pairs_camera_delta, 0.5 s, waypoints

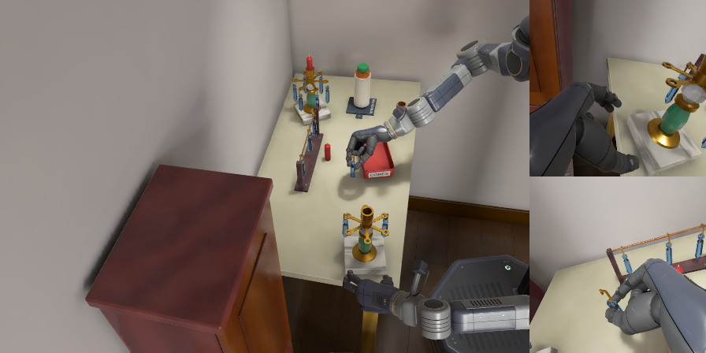R 261 -38 1478, -40 92 3, -81 -37 46, 1, tips 16 35 124, 16 57 125, 6 44 68, -10 41 61, -22 40 55. L 264 258 1286, 7 -13 99, 100 4 -6, 76, tips 15 -1 125, 24 -92 126, 6 -92 125, -10 -40 66, -21 -39 60. Base. Camera 1215, -11 -67 -73

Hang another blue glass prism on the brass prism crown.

R: position x=+10 y=+86 z=-83 rotation rx=-6.5 ry=-22.7 rz=-23.0 grip=-1 thumb thumb_x=+1 thumb_y=+4 thumb_z=-1 index index_x=+0 index_y=-4 index_z=-1 middle middle_x=+0 middle_y=+0 middle_z=+0 ring ring_x=+0 ring_y=+0 ring_z=-1 little little_x=+0 little_y=+0 little_z=+0 | L: position x=+0 y=+0 z=+0 rotation rx=+0.1 ry=+0.0 rz=+0.0 grip=+1 thumb thumb_x=+0 thumb_y=+0 thumb_z=+0 index index_x=+0 index_y=+1 index_z=+0 middle middle_x=+0 middle_y=+0 middle_z=+0 ring ring_x=+0 ring_y=+0 ring_z=+0 little little_x=+0 little_y=+0 little_z=+0 | base forward=+0 left=+0 turn_left=+0.0
